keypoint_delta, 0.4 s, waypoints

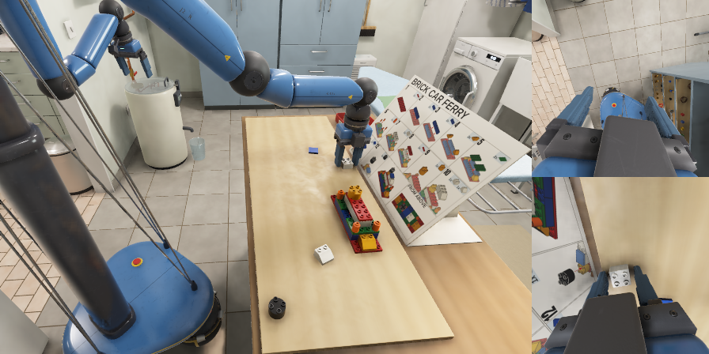R 265 500 738, 0 100 0, -99 0 -16, 47. L -505 372 1153, 8 98 20, 96 -2 -27, 94. Base. Camera 531, 1 61 79, 100 -2 0

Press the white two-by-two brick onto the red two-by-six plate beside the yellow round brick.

R500499500454501492547501507 L500500500 B500500500
